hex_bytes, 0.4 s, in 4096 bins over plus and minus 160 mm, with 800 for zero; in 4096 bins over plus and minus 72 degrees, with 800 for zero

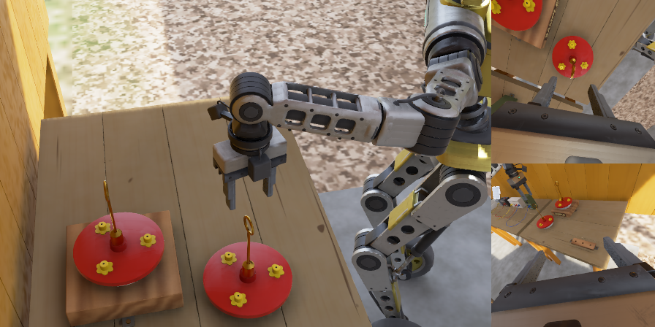R 211 666 1350, -60 47 -65, -72 4 69, 110. L 10 747 707, 0 100 0, 90 0 44, 60. Base. Camera 1022, 0 69 72, 100 0 0

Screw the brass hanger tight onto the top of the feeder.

8008008008008008000008038009168008008008DC800800800
